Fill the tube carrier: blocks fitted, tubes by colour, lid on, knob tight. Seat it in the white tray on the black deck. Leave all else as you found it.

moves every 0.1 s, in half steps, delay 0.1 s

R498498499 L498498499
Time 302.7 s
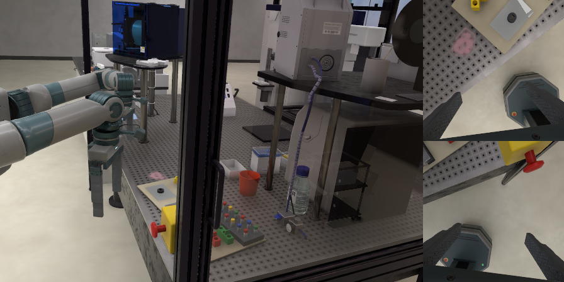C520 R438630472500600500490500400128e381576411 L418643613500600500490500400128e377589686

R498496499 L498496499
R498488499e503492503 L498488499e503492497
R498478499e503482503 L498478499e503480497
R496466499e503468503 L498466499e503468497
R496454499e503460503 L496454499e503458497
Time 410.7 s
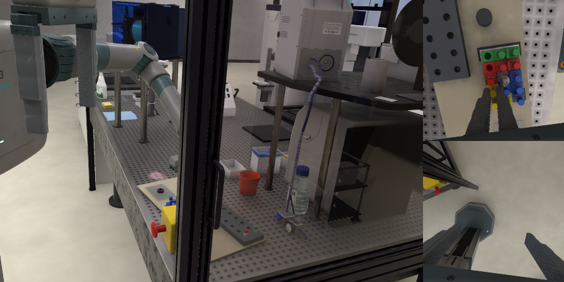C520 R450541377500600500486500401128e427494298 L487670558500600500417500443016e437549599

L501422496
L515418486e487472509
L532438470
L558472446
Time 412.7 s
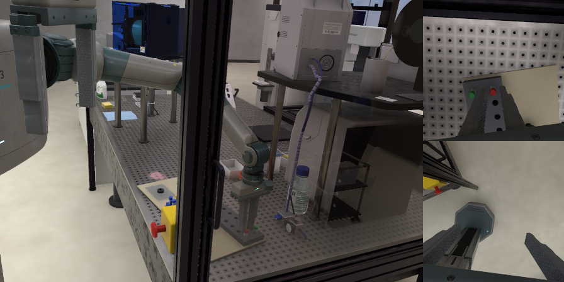C520 R450541377500600500486500401128e427493298 L540672512500600500418500443025e484558557

hold
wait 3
L498498501
hold
L498498501
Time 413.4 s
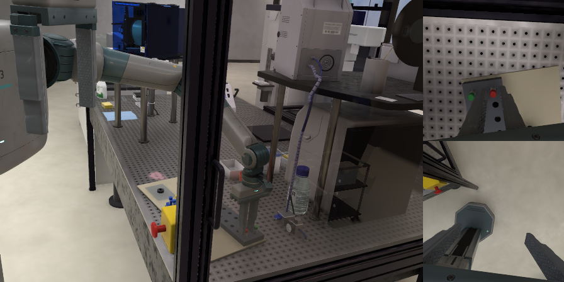C520 R450541377500600500486500401128e427493298 L540672512500600500417500444025e484558557

hold
L496498501
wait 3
L498498499500500500475
hold
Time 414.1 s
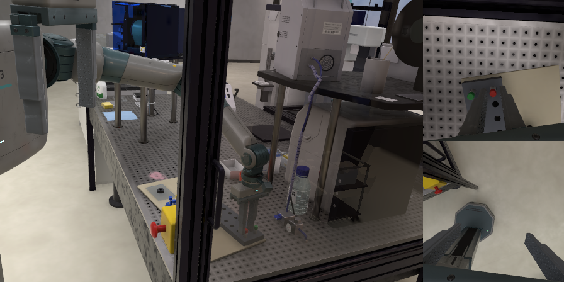C520 R450541377500600500486500401128e427493298 L540672512500600500417500444025e484558557

hold
hold
L498476499
L498434499
L489414507e492448527
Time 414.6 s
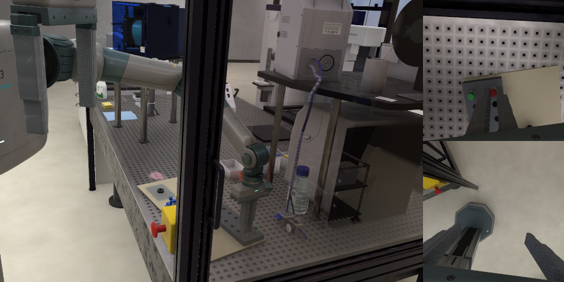C520 R450541377500600500486500401128e427493298 L540672512500600500417500444012e484558557

L471422521
L444450540
L420474559
L398490576
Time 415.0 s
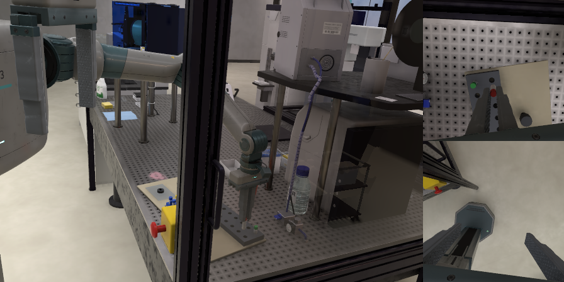C520 R450541377500600500486500401128e427493298 L537661514501600500417501444012e481550564

L384498588
L376500594e405488595
L373502596e397486592
L374500592e393486587
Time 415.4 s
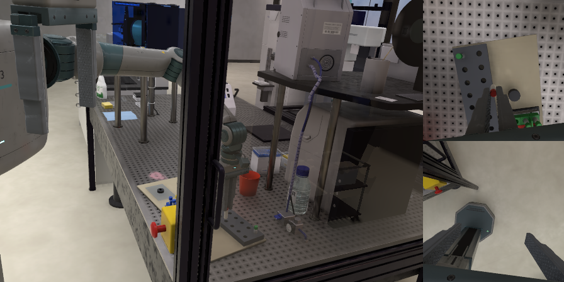C520 R450541377500600500486500401128e427494298 L518660529501600500417500444012e464548582

L377502591e391492578
L389502579e399494566
L407508566e416498550
L434510547e442498533
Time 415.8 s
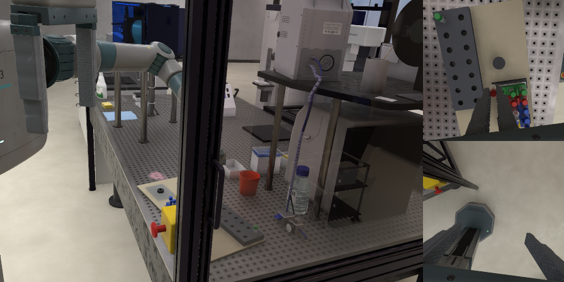C520 R450540377500600500486500401128e427493298 L503660542501600500417500444012e451546592

L461510526
L482506511
hold
hold
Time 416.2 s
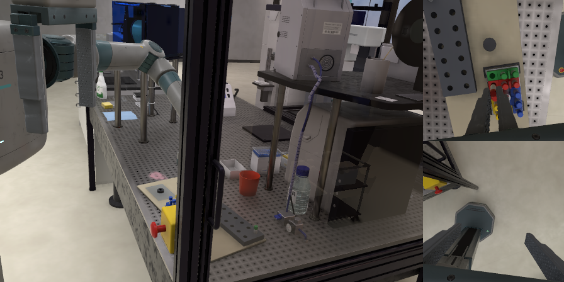C520 R450541378500600500486500401128e427494298 L494662548500600500417500444012e443546596

hold
hold
L498518499
L498536499
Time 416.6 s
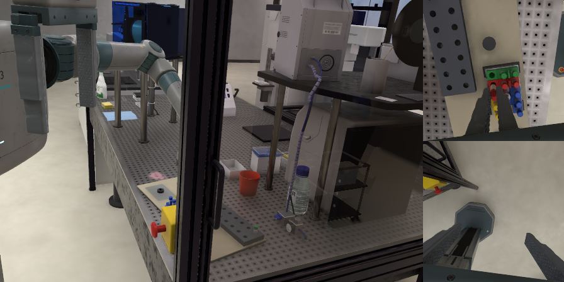C520 R450541377500600500486500401128e427494298 L494662548500600500417500443012e443546596

L498546499
L499542498
L499528498
L499514498
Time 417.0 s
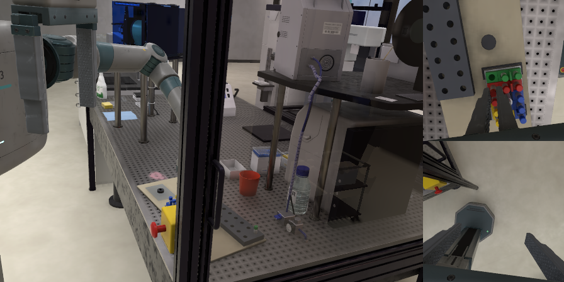C520 R450541377500600500486500401128e427494298 L494669548500600500417500444012e446549595

hold
hold
hold
hold
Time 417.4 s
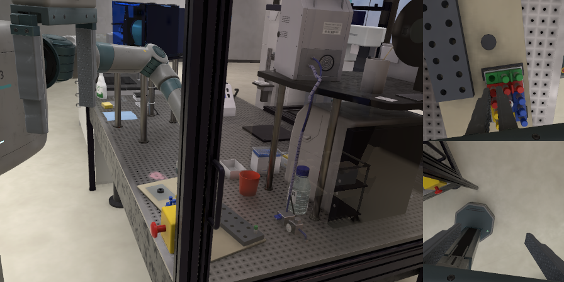C520 R450541377500600500486500401128e427494298 L494670548500600500418500443012e446549594

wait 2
L498498499500500500510
L498492499500500500504
L498470499
L501446498
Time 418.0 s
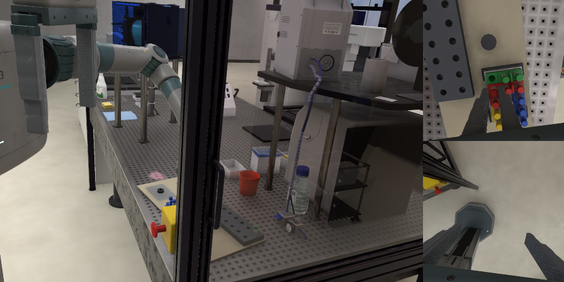C520 R450541377500600500486500401128e427494298 L494670548500600500417500444016e447549594

L518442489
L540454477
L573476457e571496459
L603496441500500500509e597504439
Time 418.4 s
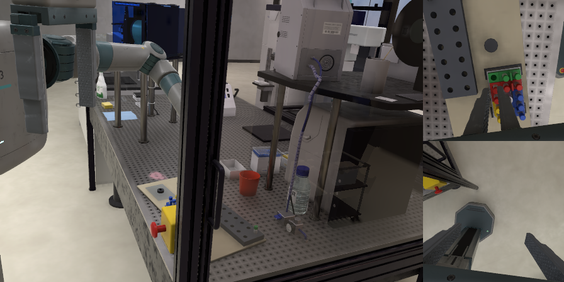C520 R450540378500600500486500401128e427494298 L497663547500600500417500443016e445547595

L628508430e618508418
L640514423
L645514420
L645516418
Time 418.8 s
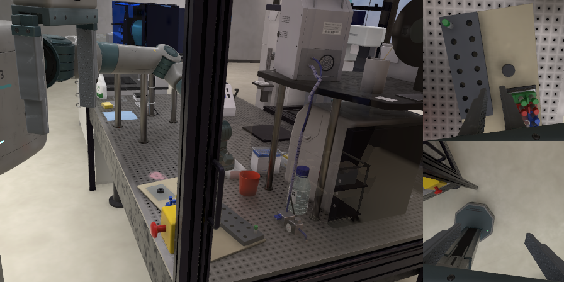C520 R450541377500600500486500401128e427494298 L515663537499600500417499443025e461548584

L643516420
L634516423e597536377
L616514434
L589516447
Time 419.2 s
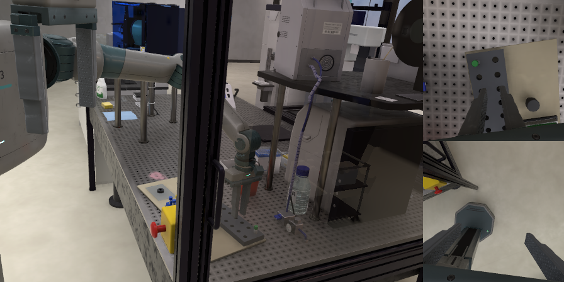C520 R450541377500600500486500401128e427493298 L537666525499600500418499443025e478553567

L556524467
L528532483
L509528497
hold
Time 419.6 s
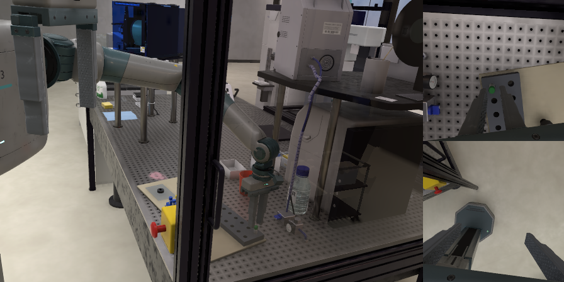C520 R450541377500600500486500401128e427493298 L549670518499600500418499443025e485558555

hold
hold
hold
hold
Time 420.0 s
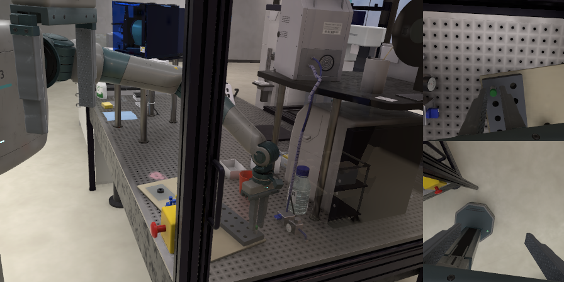C520 R450541377500600500486500401128e427493298 L549672518500600500417500443025e486560554

L496498499500500500475
hold
hold
hold
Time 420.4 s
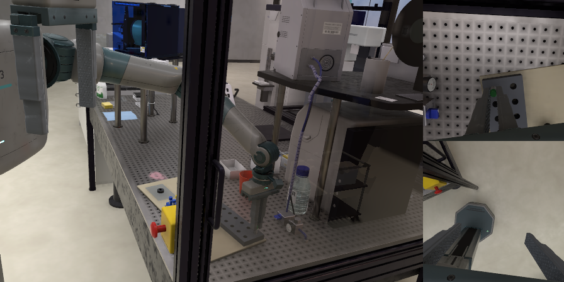C520 R450541377500600500486500401128e427493298 L549672518500600500417500444012e486560554

L498474499
L498434499
L488414505e494446527
L469422514
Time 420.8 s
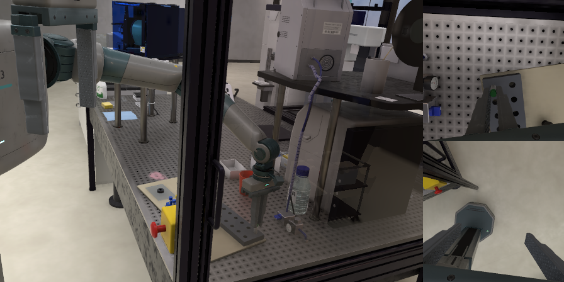C520 R450541377500600500486500401128e427493298 L549668518500600500417500444012e485558555

L439450528
L410474542
L386490554
L370498559e422480594
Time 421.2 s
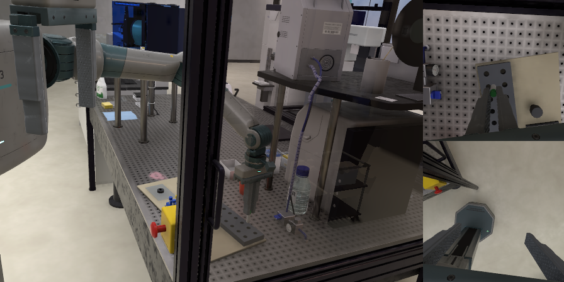C520 R450541377500600500486500401128e427493298 L540660523500600500417500443012e481550564

L360500563
L356500563
L356500563
L361500561
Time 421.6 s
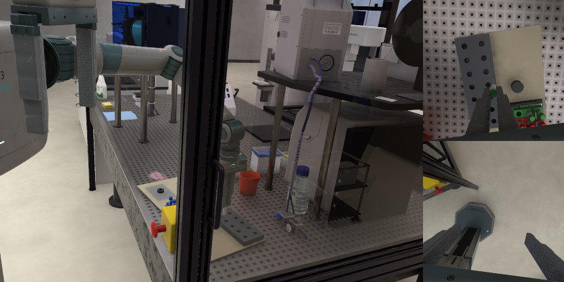C520 R450541377500600500486500401128e427494298 L519660533501600500418500443012e467547580

L375504555e412492564
L397508544
L426510530
L457510517
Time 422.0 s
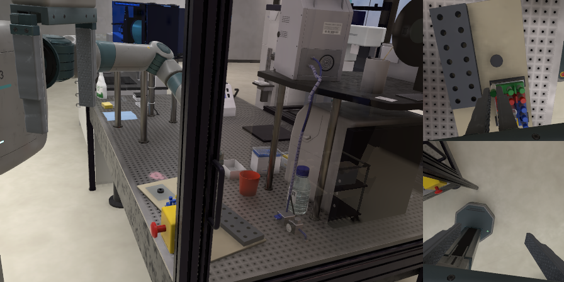C520 R450540378500600500486500401128e427494298 L500661542500600500418500443012e450546593

hold
L491504502
hold
hold
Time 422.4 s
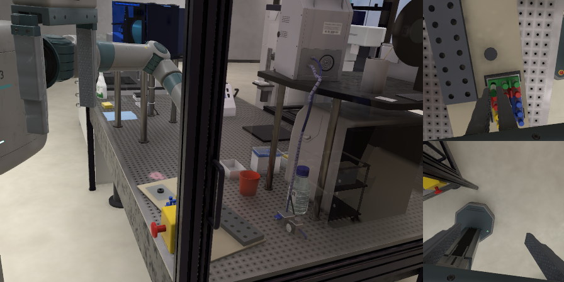C520 R450541377500600500486500401128e427494298 L498662543500600500417500444012e449546594

hold
L498516499
L499534498
L501546498
L501542498501500498500
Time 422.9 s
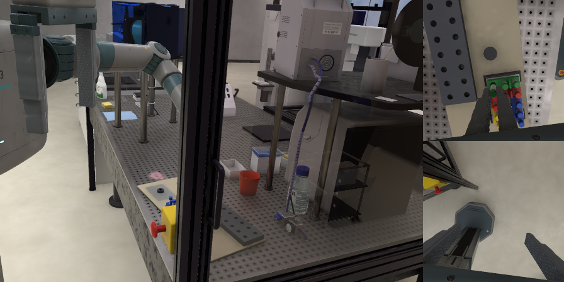C520 R450541377500600500486500401128e427494298 L497665543499600500418499443012e450548592

L501528498
L499514498
hold
L496500499
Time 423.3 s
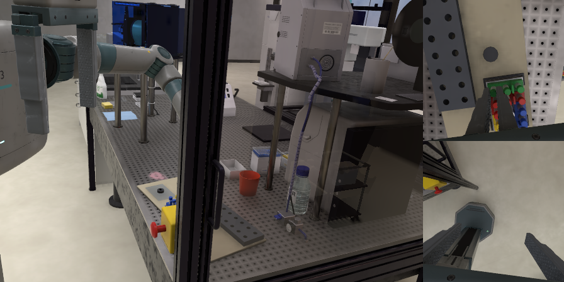C520 R450541377500600500486500401128e427494298 L498670543500600500418500443012e451550592

hold
hold
hold
hold
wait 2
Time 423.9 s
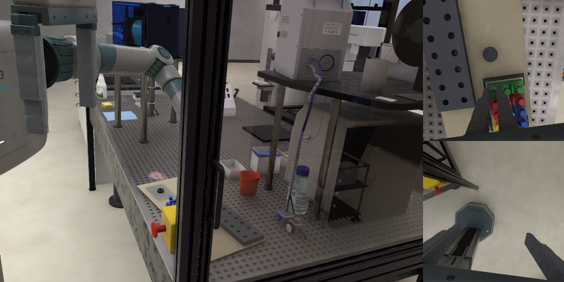C520 R450541377500600500486500401128e427494298 L498670543500600500418500443012e451550591

hold
L499498498500500500510
L499492498500500500504
L498470499
L498446501
L485438516
L467444534
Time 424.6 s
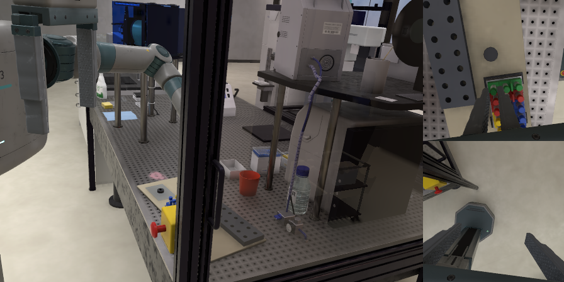C520 R450541377500600500486500401128e427494298 L498666543500600500418500443016e450549592

L442462562
L422480585500500500528
L409490602
L399500614
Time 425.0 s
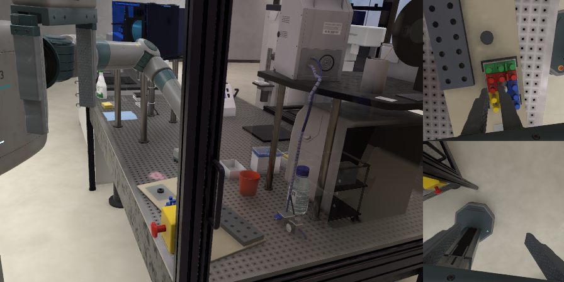C520 R450541377500600500486500401128e427494298 L490660553500600500418500443036e438546599

L394514617
L394532619
L394544617
L400546612502502501500
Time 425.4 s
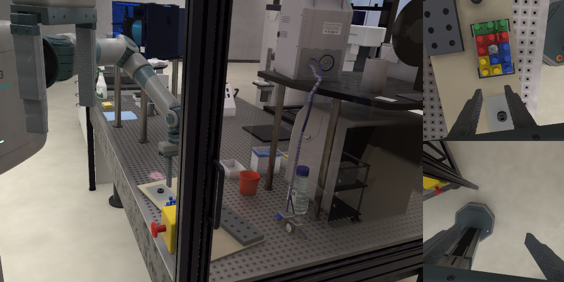C520 R450540378500600500486500401128e427494298 L474663571500600499418500443044e418544606

L415540596
L433532576
L457528548
L474528524
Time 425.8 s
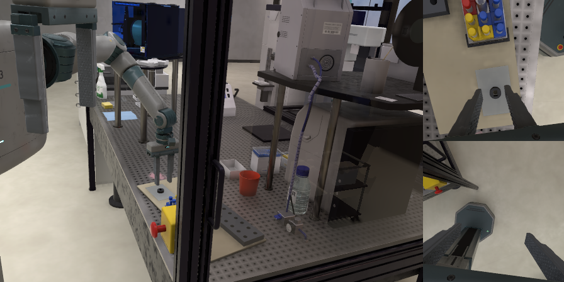C520 R450541378500600500486500401128e427494298 L462670586500600500417500444044e405542608

L489522507
hold
hold
hold
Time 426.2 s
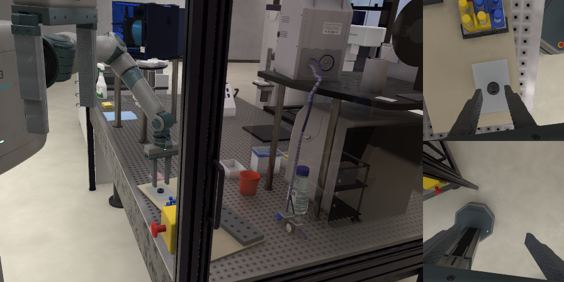C520 R450541378500600500486500401128e427494298 L460673588500600500417500444044e406543608

hold
L498526499
L498550499
L500550500500498500500
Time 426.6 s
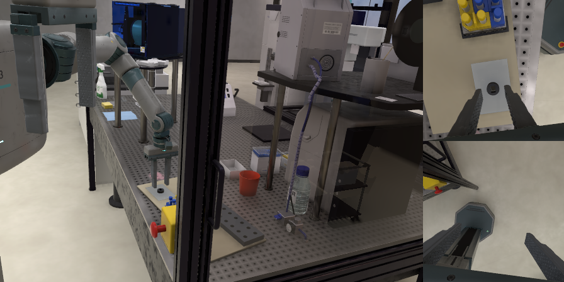C520 R450540378500600500486500401128e427494298 L460676588500600500417500444044e409543607

L500532500500498500460
L498514499500498500460
L496504499500500500460
hold
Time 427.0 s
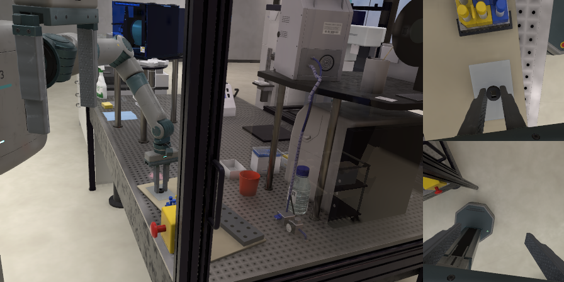C520 R450541378500600500486500401128e427494298 L460680588500600500418500443026e412545607

L496494499
L496460499
L499422496
L510406480
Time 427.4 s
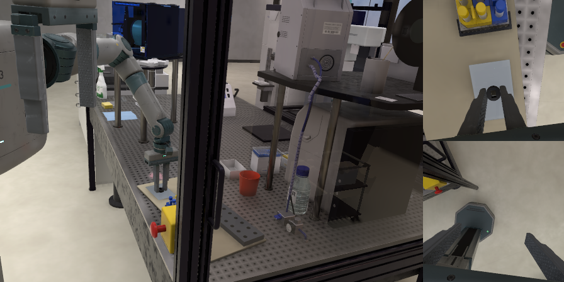C520 R450541378500600500486500401128e427494298 L460678588500600500417500443026e411544607

L523410459
L543418427
L562422404
L577438383
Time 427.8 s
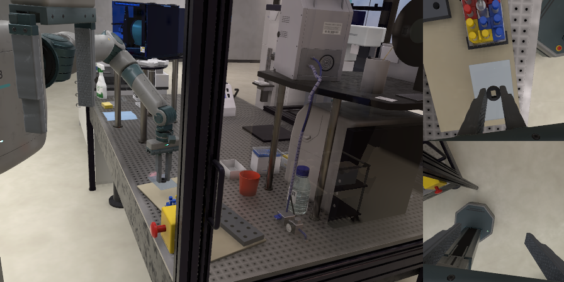C520 R450540377500600500486500401128e427494298 L465663579500600500418500443026e406542608

L583460375
L583476370
L579486375
L566494392
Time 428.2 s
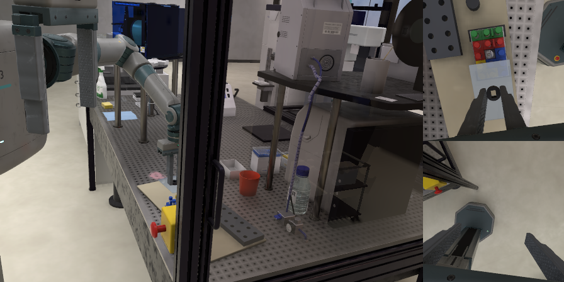C520 R450541378500600500486500401128e427494298 L477658563500600500417500444026e417544606

L553502414
L531504445
hold
hold
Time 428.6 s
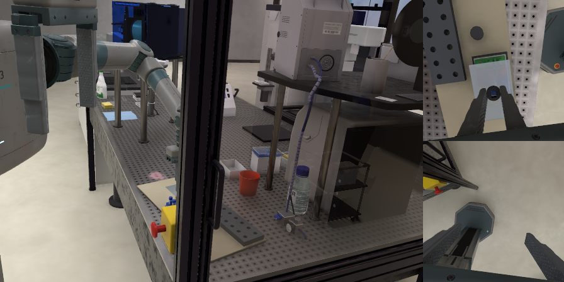C520 R450541377500600500486500401128e427494298 L485659549500600500417500443026e433548601

L499498496
hold
hold
L501516498
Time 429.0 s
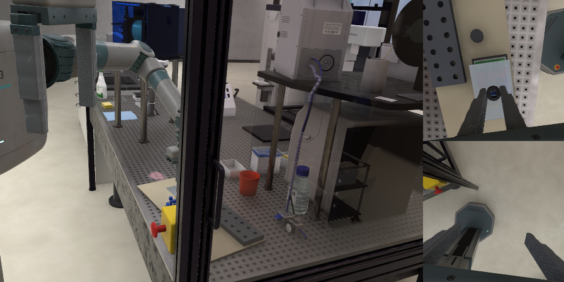C520 R450540378500600500486500401128e427494298 L485659549500600500417500444026e433548601

L501532498
L498538499
L498532499
L498526499501500498500
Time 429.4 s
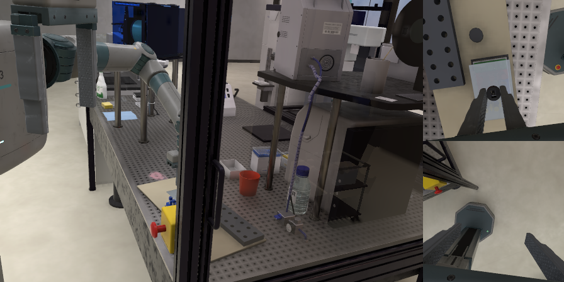C520 R450541377500600500486500401128e427494298 L486663549500600500417500444026e435549600

L496520499
L497514497
L499506498
hold
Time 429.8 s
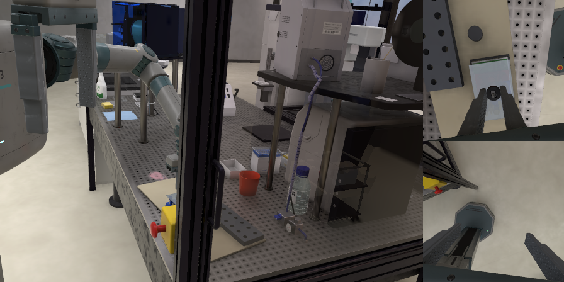C520 R450541378500600500486500401128e427494298 L486666549500600500417500443026e436550599

hold
L498500499500500500514
L498494499
L498472499
L499448496500496500500
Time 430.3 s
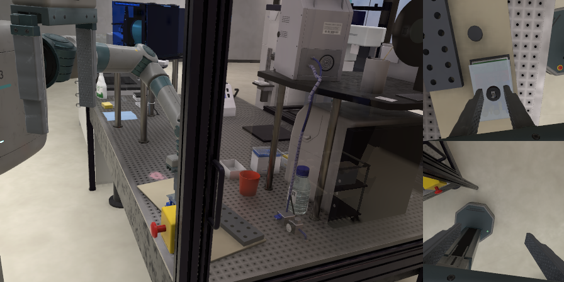C520 R450541377500600500486500401128e427494298 L486667549500600500417500443040e437551599

L508444488500480500500
L518454476500460500500
L537478459500428500500
L552500445498402499506e571514465
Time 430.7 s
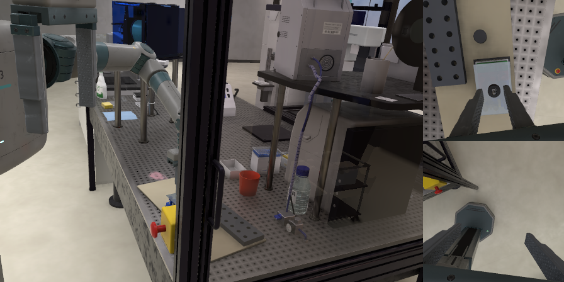C520 R450540378500600500486500401128e427494298 L487659547500600500425500434040e437549599

L564516433498380499500
L570522427500368500500
L568522424500366500500
L565522428500370500500
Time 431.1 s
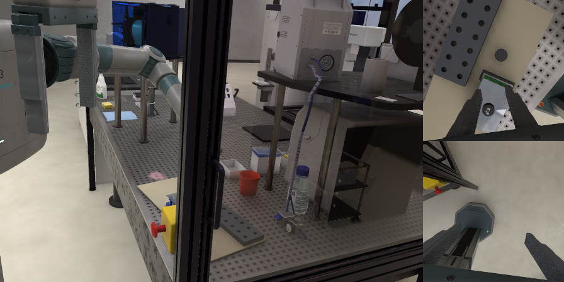C520 R450541377500600500486500401128e427493298 L496661539500600500469500405046e446552594

L554520437498388499500e567528451
L544520451499412498500e554524458
L526530470501444498500
L513542483501470498500
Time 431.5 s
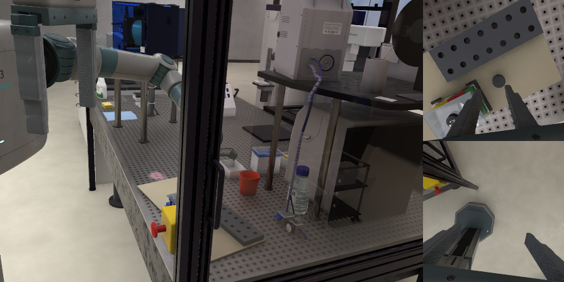C520 R450541377500600500486500401128e427493298 L505664529500600500531500405046e457557586

L504544493
L501536498
L498522499
hold
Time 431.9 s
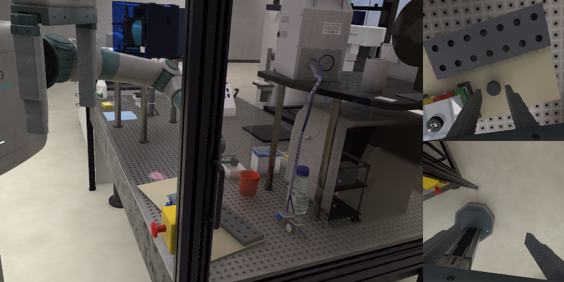C520 R450541377500600500486500401128e427494298 L507671527500600500543500410046e460560583

hold
hold
hold
L501516498
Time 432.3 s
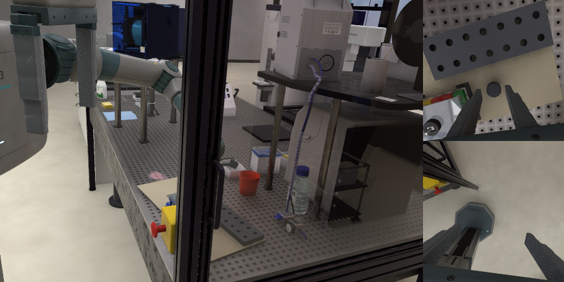C520 R450541377500600500486500401128e427494298 L507672527500600500543500410046e460561583

L501532498
L501534498
L498522499500500500460
L498508499500500500460
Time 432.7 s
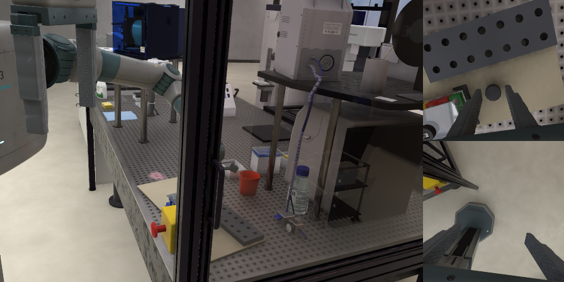C520 R450541377500600500486500401128e427494298 L507677526500600500543500410044e461563582

L498502499498500499469
hold
L498494499
L498460499
